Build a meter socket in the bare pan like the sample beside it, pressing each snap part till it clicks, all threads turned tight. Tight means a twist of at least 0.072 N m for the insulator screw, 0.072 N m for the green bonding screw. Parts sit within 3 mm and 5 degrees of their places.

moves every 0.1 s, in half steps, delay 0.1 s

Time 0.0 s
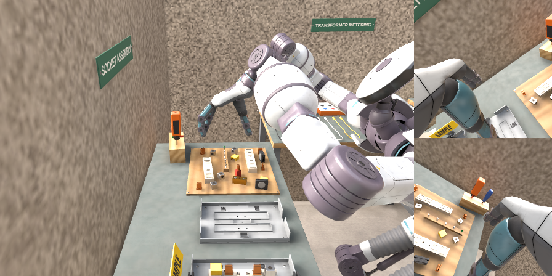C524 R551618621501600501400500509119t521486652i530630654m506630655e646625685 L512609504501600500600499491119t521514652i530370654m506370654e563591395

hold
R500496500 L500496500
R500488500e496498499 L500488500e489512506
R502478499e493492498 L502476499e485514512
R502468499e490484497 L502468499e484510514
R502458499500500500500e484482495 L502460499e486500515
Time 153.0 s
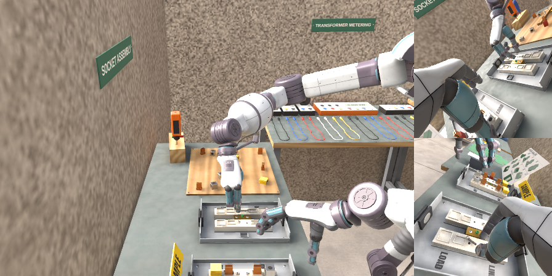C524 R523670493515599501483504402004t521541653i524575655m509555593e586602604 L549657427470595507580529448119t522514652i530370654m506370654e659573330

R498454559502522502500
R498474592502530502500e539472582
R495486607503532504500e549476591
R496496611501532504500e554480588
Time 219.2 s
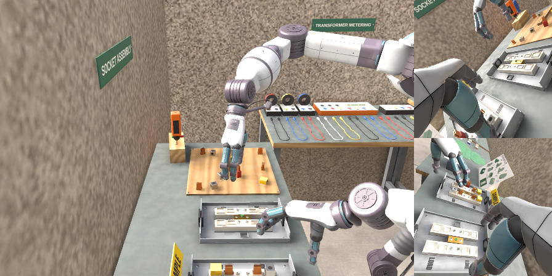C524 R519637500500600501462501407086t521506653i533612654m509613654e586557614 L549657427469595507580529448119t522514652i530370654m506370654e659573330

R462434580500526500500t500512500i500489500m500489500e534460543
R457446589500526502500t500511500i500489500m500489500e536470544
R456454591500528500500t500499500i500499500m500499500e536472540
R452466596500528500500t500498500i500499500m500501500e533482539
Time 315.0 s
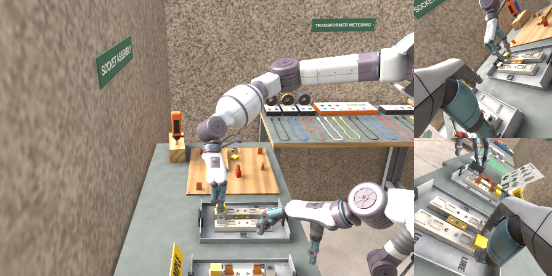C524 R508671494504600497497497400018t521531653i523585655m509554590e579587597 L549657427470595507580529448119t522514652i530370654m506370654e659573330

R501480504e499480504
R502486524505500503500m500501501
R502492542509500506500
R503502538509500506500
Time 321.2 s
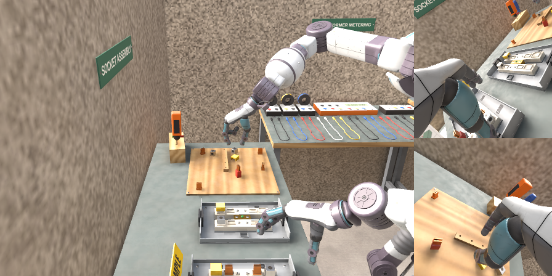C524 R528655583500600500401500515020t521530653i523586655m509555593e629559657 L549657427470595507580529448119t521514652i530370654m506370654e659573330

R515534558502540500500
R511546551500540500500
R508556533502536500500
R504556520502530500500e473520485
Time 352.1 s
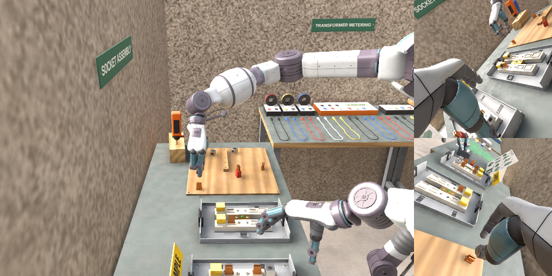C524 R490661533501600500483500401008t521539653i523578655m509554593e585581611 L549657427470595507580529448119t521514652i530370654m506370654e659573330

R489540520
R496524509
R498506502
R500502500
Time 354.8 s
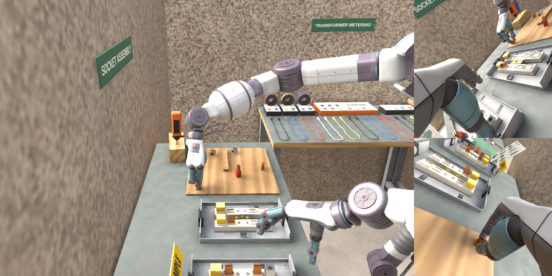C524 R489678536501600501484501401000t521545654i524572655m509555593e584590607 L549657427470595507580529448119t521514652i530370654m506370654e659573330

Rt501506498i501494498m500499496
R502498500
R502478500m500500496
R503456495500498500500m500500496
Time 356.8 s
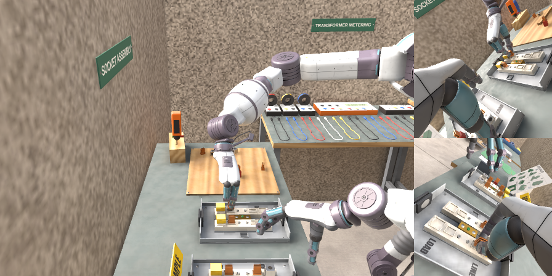C524 R517670493500600501500501400000t521546653i524571655m509555580e580582601 L549657427470595507580529448119t521514652i530370654m506370654e659573330

hold
hold
hold
R497506505494508499500e506502511
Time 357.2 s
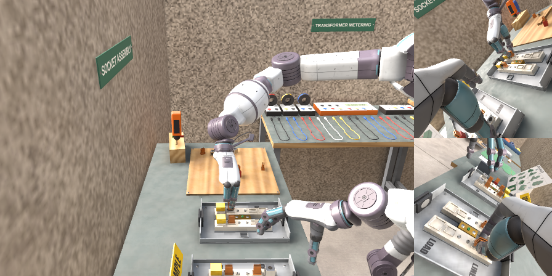C524 R517670493500600501500501400000t521546653i524571655m509555580e580582601 L549657427470595507580529448119t522514652i530370654m506370654e659573330

R497510507489516498500
R497512507491514497500
R500508502
R500506498
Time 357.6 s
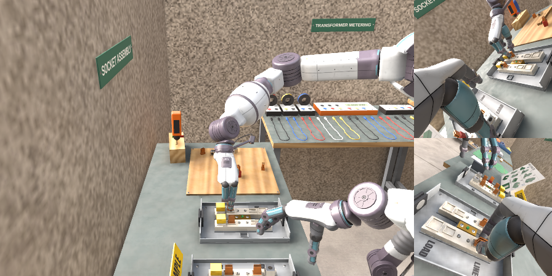C524 R516672494501600496492496400000t521546653i524571655m509555580e581584604 L549657427470595507580529448119t522514652i530370654m506370654e659573330

R500506498
R500506498
R500506500
hold
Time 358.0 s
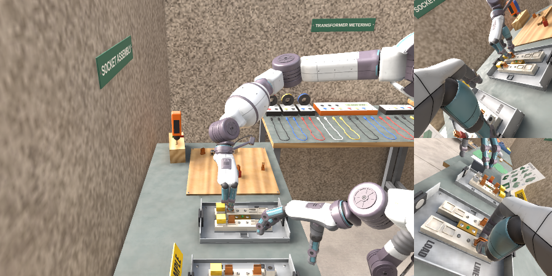C524 R516673493501600496493496400000t522546653i524571655m509555580e581584603 L549657427470595507580529448119t521514652i530370654m506370654e659573330

hold
hold
R500502500500508502500t502509497i501492497m500500501
R502504500503514504500t503520493i503481493m500500502
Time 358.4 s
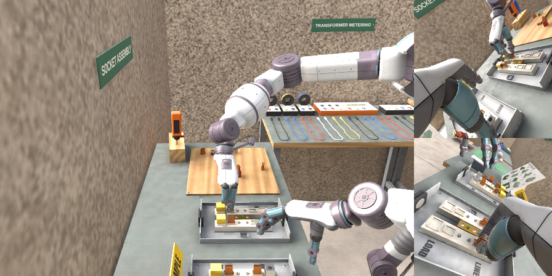C524 R516673493501600496491496400000t522546653i525571654m509555580e582584604 L549657427470595507580529448119t521514652i530370654m506370654e659573330

Rt505532486i506470486
R500506502500504502500t505534485i507467484m500500499
R500510502
R500514500m500501498
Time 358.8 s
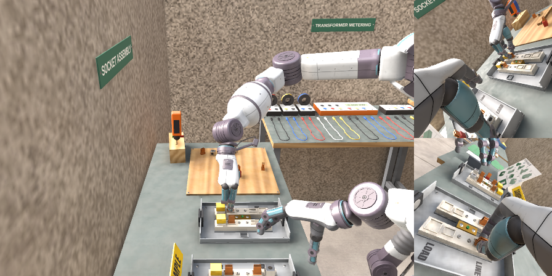C524 R516673493499600497486497401000t521548652i524570654m509555580e582583605 L549657427470595507580529448119t521514652i530370654m506370654e659573330

R500520500
R498526500t506533485m500500499
R498532502
R498534500t505533485m500500499
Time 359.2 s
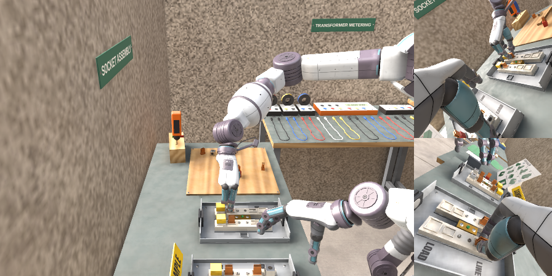C524 R516674493499600497486496401000t521548652i524570654m509556579e582583604 L549657427469595507580529448119t522514652i530370654m506370654e659573330

R498536500
hold
hold
R498524500e497500496
R500514500
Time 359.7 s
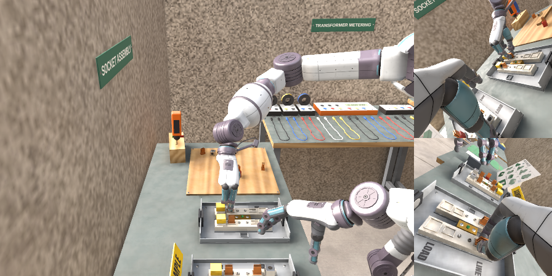C524 R516674493499600496486496401000t521548652i524570654m509556579e582584604 L550657427469595507580529448119t522514652i530370654m506370654e659573330

R498506500
R498500500
hold
R500500500
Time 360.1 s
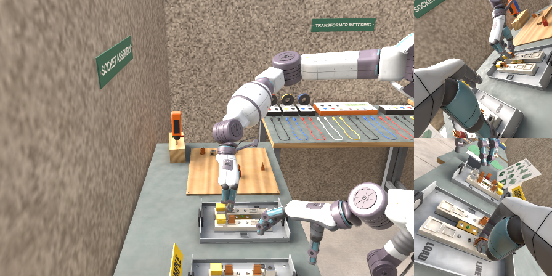C524 R516673493499600497486497401000t521548652i524570654m509556579e582582605 L549657427470595507580529448119t521514652i530370654m506370654e659573330

hold
hold
Rt504526489i505475489
R498498500t501509497i502491497
R498494500t500499500i500501500
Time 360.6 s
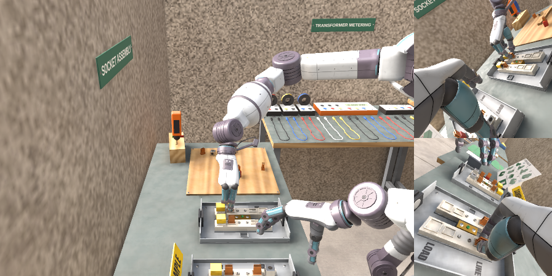C524 R516673493499600497486497401000t521548652i524570654m509556579e582582605 L549657427469595507580529448119t521514652i530370654m506370654e659573330

R500488500
R500480500
R500472500t500500499i500500499
R502458502500504498500t500498500i499502500e501468508
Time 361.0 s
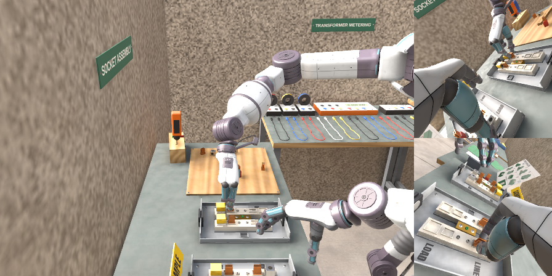C524 R516670493499600497486497401000t521545653i524573655m509556579e582580605 L549657427469595507580529448119t521514652i530370654m506370654e659573330

R506444509500508498500t500493500i499506500m500499503e505452517
R516452532502520500500i499505501m500498505
R531476557502532500500m500499510
R540492576500538500500m500501506
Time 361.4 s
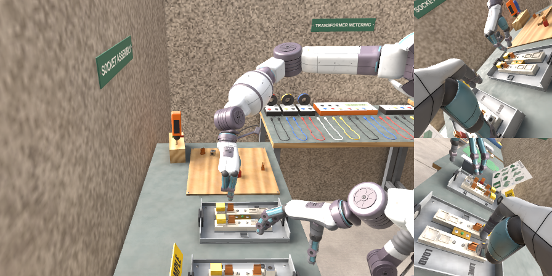C524 R517661496499600497480497402005t521541653i524577655m509555581e583572609 L549657427469595507580529448119t522514652i530370654m506370654e659572330

R541496580500540498500m500500504e542428566
R541500580500540498500m500500503e540424554
R540502576502540498500t500499501m500500503e541432549
R542502576502538498500m500500503
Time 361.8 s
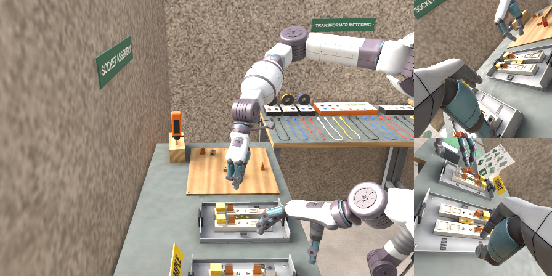C524 R525660511499600498454498411007t521539653i523578655m509554588e591558622 L549657427469595507580529448119t521514652i530370654m506370654e659573330

R542502576502540498500m500500503
R540502578500540498500
R539500578500540500500m500500502
R539500578502540500500e570532571
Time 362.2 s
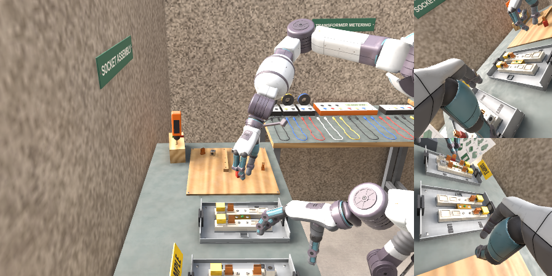C524 R535660528499600498429498429008t521538653i523578655m509554592e606557639 L549657427470595507580529448119t521514652i530370654m506370654e659573330

R540500576502540500500e568528563
R540500576502540498500e567524557
R540504576502540498500e569526557
R540502576502540500500e568522549
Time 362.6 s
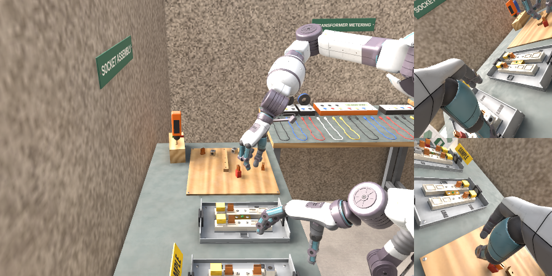C524 R542660542499600499414499448008t521538654i523578655m509554593e616561648 L549657427470595507580529448119t522514652i530370654m506370654e659573330

R540500578502540500500e567516545
R540500578502540498500e566514541
R540504576502540498500e564514537
R540502576502538500500e565512533
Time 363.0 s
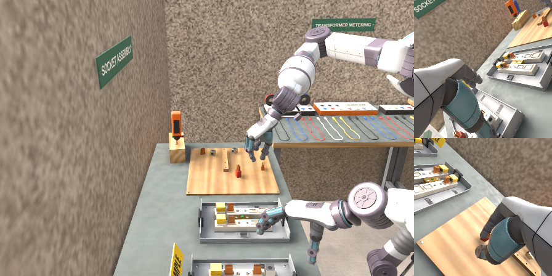C524 R551660559500600500403500477008t521538654i523578655m509554593e634566660 L549657427470595507580529448119t522514652i530370654m506370654e659573330

R540510574502538498500e560512530
R531526559502534498500e538516518
R519540539502530500500
R512538520502520500500
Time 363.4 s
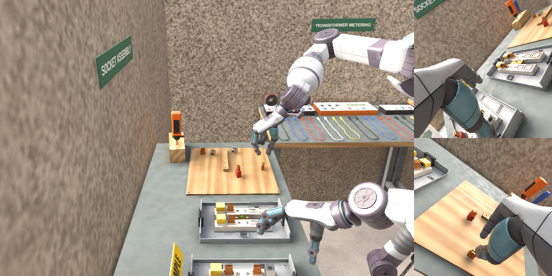C524 R557662571500600500400500500008t521538654i523578655m509554593e642568664 L549657427469595507580529448119t522514652i530370654m506370654e659573330

R504522509502510500500
R501508504
hold
hold
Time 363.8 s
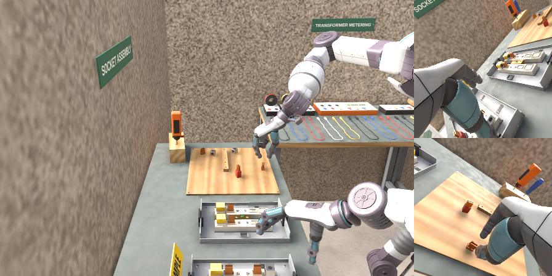C524 R559667574500600501400500509008t521538654i523578655m509554593e642571664 L549657427470595507580529448119t521514652i530370654m506370654e659573330

hold
hold
R495518495500502498500
R490532492500504498500
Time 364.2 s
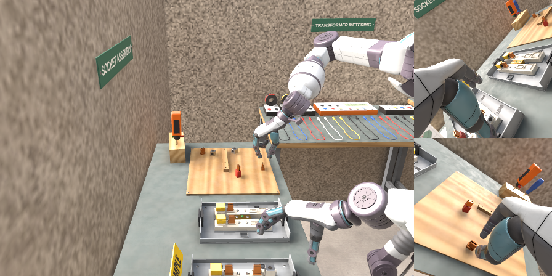C524 R559668574501600501400501510008t521538654i523578655m509554593e641571663 L549657427470595507580529448119t521514652i530370654m506370654e659573330

R493540493
R495534497
R498528500e491508496
R502524500e493506497
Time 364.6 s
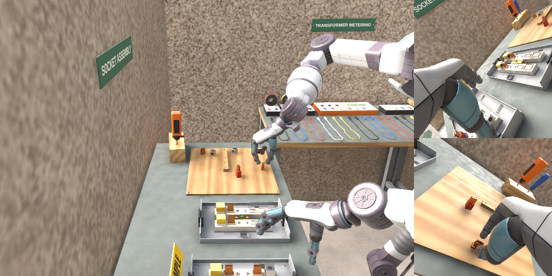C524 R558675573501600501401501511008t521538654i523578655m509554593e638574661 L549657427470595507580529448119t521514652i530370654m506370654e659573330

R500516500e498504500
R500510500e500504500
hold
hold
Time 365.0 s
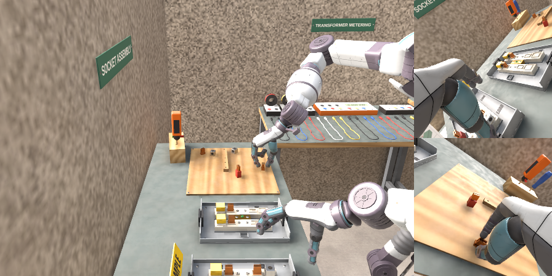C524 R558677573501600501401501511008t521538654i523578655m509554593e637575661 L549657427469595507580529448119t521514652i530370654m506370654e659572330

hold
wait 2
Rt501505500i501496500
Rt501506500i501495500
Rt501506500i501495500
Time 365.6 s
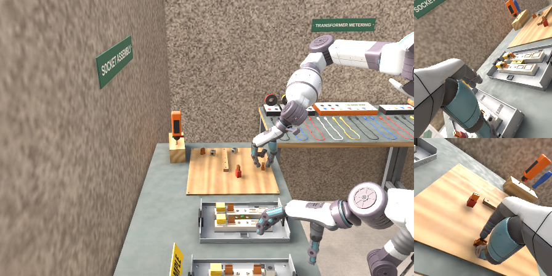C524 R558677573501600500401501511005t521540654i524576655m509554593e637575661 L549657427470595507580529448119t521514652i530370654m506370654e659573330

Rt500506500i500495500
Rt500505500i500495500
Rt500500499
Rt500504498i500496498m500500499
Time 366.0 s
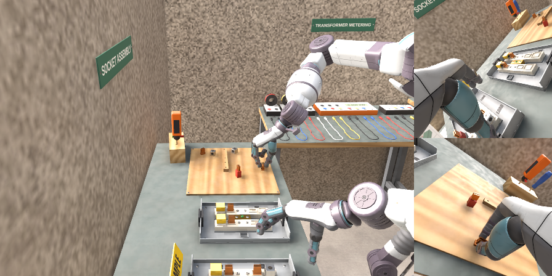C524 R558677573501600500401501511000t521545654i524572656m509554593e637575661 L549657427470595507580529448119t521514652i530370654m506370654e659573330

Rt501507497i501494497m500499496
R500488500500496500500t501508498i501495498
R500466498500490500500m500500496
R497446484500482500500m500500496
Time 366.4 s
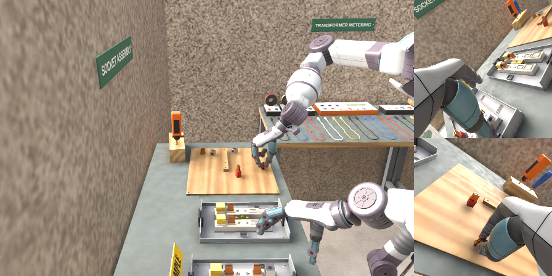C524 R558676573501600501400501509000t521545653i524571655m509554589e639574662 L549657427470595507580529448119t522514652i530370654m506370654e659573330

R491438461500470500500i501494498m500500496e494464499
R487448437500462500500m500500496e474466489
R480466422500458500500e453472478
R478484414500458500500m500500496e442482470
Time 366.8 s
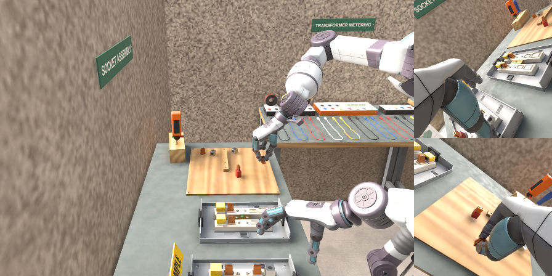C524 R556666567501600501400501492000t521545653i524571655m509554585e637569661 L549657427470595507580529448119t522514652i530370654m506370654e659573330

R480496412500460498500e434486463
R480498410498460498500e434484459
R480498410498460500500m500501498e431482454
R480502412498458500500e432484451
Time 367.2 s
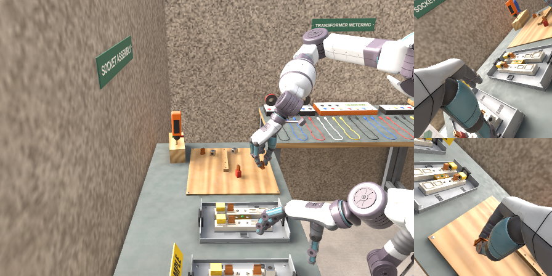C524 R552664547501600501408501461000t521545653i524571655m509554581e620564651 L549657427470595507580529448119t521514652i530370654m506370654e659573330

R480500412500458500500e432478447
R478498412498458500500e430472439
R480498410498460500500
R480500412500460498500
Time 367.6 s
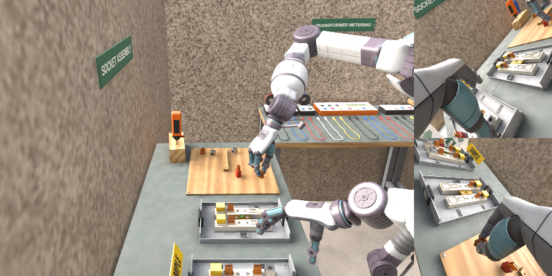C524 R547664530501600501423501436000t521545653i524571655m509555580e606560640 L549657427470595506580529448119t521514652i530370654m506370654e659573330

R480498410500460500500e428458415
R478500412500460500500e431454411
R480500412498460500500e440474415
R480500412498458500500e449508430
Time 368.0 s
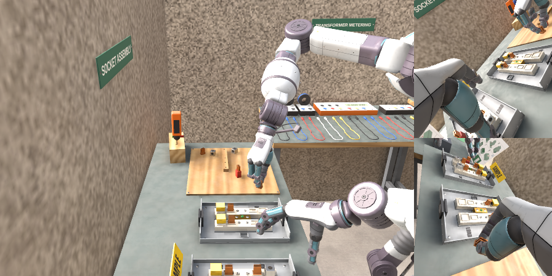C524 R543665512501600502444502417000t521545653i524571655m509555580e592552622 L549657427470595506580529448119t521514652i530370654m506370654e659573330

R480498412500458500500e457536441
R482504414500458498500
R480496412500460500500
R480502412498460500500
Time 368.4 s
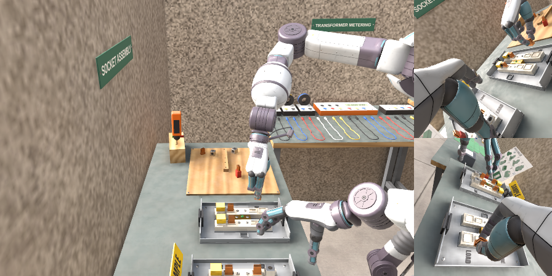C524 R539664495501600502470502405000t521545653i524571655m509555580e584559610 L549656427469595506580529448119t521514652i530370654m506370654e659572330

R482504410500458500500e463566431
R485512426500464500500e471562438
R489524451498474500500e479550451
R494530481498486500500e492538477
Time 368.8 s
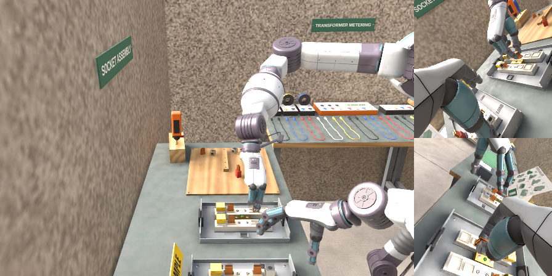C524 R536665479501600502493502400000t521545653i524571655m509555580e578569599 L549657427470595507580529448119t522514652i530370654m506370654e659573330

R499522494498492500500
hold
R502504500
hold
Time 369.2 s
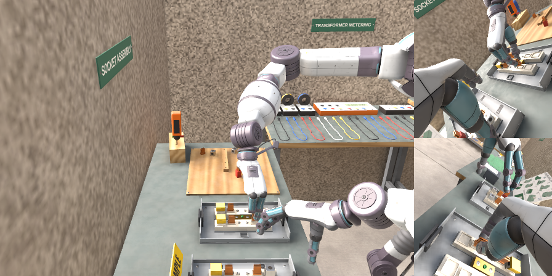C524 R535670477500600501501501400000t521545653i524571655m509555580e577575596 L549657427470595507580529448119t522514652i530370654m506370654e659573330

hold
hold
R496502503494512501500
R497504505488520500500
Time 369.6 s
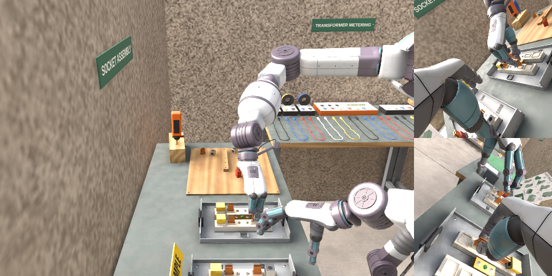C524 R535670477500600501501501400000t521545653i524571655m509555580e577575596 L549657427470595507580529448119t521514652i530370654m506370654e659573330

R499506504490516502500
R500506502494508501500
R498504498
R500506500
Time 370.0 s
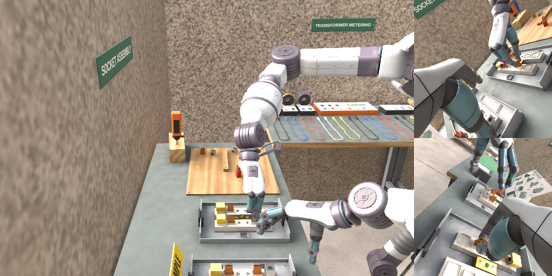C524 R535671477499600495491495401000t521545653i524571655m509555580e579576600 L549657427470595507580529448119t522514652i530370654m506370654e659573330

R500506500
R500506500
R500506500
R500506500
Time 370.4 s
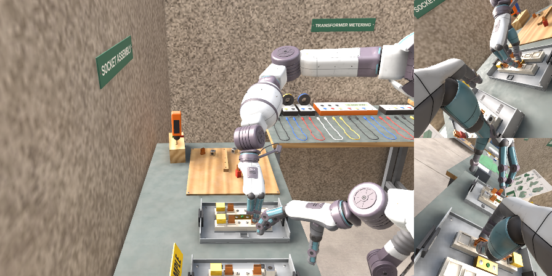C524 R535672477500600495490495401000t521545653i524571655m509555580e579577600 L549657427470595507580529448119t522514652i530370654m506370654e659573330

hold
hold
Rt502506498
hold
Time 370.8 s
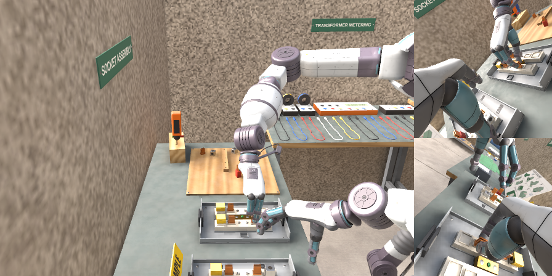C524 R535673477500600495490495401000t521545653i524571655m509555580e579577600 L549657427470595507580529448119t521514652i530370654m506370654e659573330

hold
R500502500500506502500t503515495i502486495m500500501
R500502500500510502500t504526490i504475489m500500502
R500504500500508502500t506535484i507466483m500500501e497476496
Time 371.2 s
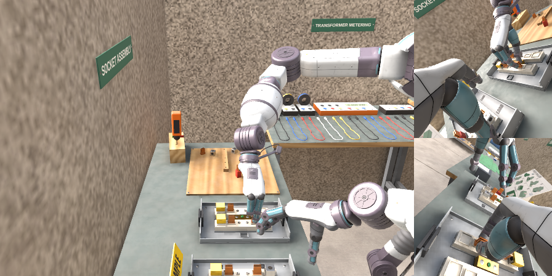C524 R535673477499600495489495401000t522546653i524570655m509555580e579577600 L549657427470595507580529448119t521514652i530370654m506370654e659573330

R502506500i504465482m500501499
R504508499m500501498
R498514500
R496520501t509534485i506467483m500500499
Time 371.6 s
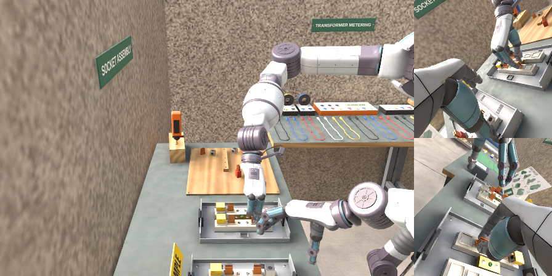C524 R536673477498600495486495401000t519548652i525569654m509556580e579574599 L549657427469595507580529448119t522514652i530370654m506370654e659573330

R496526501
R496530501t506534485m500500499
R494534501500500500500
R494534501
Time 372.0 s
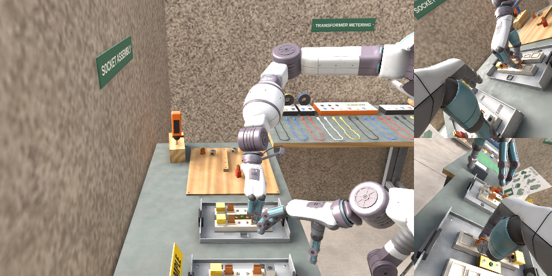C524 R536674477498600495485494401000t519547652i525569654m509556579e579574599 L550656427469595507580529448119t521514652i530370654m506370654e659573330

R494534501
hold
R494534501502500500500
hold
